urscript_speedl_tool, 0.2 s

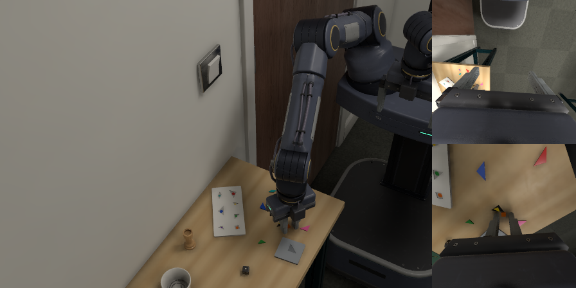R 109 1121 813, 0 100 0, 92 0 39, 21. L 384 872 938, 0 100 0, 85 0 -53, 110. Camera 1133, -5 71 70, 100 7 0

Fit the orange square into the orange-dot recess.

speedl(in_tool([0.000, -0.001, -0.007, 0.00, 0.00, 0.00]), a=5) # right
rq_move(216) # right
speedl(in_tool([-0.002, 0.000, 0.001, 0.00, 0.00, 0.00]), a=5) # left
rq_move(0) # left
